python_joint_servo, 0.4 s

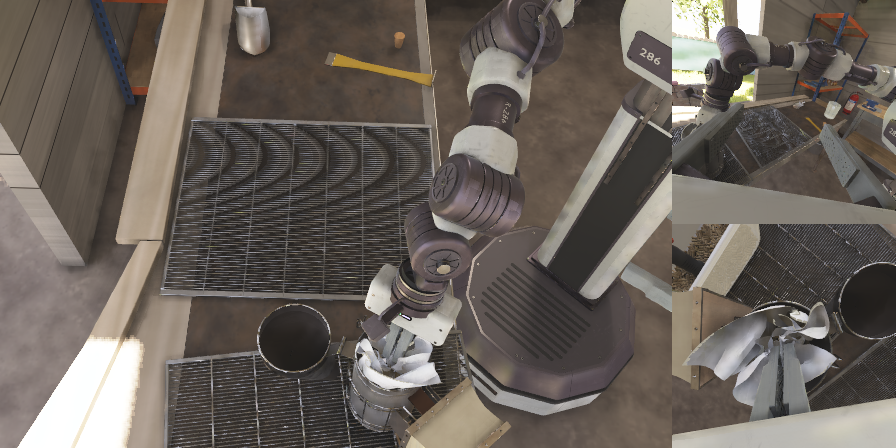R joints 97 -6 -117 34 -63 18 -58, 726 -27 185, 29 8 -95, 27 -96 0, 3. L joints 48 50 -15 106 -65 39 -116, 488 138 418, 5 -99 -11, -100 -5 -4, 104. Torso joints 808. Camera 1034 143 1056, -39 -37 -84, -71 70 3
right.servo_j([1.698, -0.100, -2.039, 0.596, -1.098, 0.320, -1.019])
right.gripper.move(0.003)
left.servo_j([0.846, 0.879, -0.269, 1.855, -1.129, 0.675, -2.026])
left.gripper.move(0.104)
torso.move(0.808)

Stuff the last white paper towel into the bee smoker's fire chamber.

right.servo_j([1.613, -0.151, -2.109, 0.481, -1.027, 0.353, -1.032])
right.gripper.move(0.005)
left.servo_j([0.845, 0.879, -0.269, 1.855, -1.129, 0.676, -2.027])
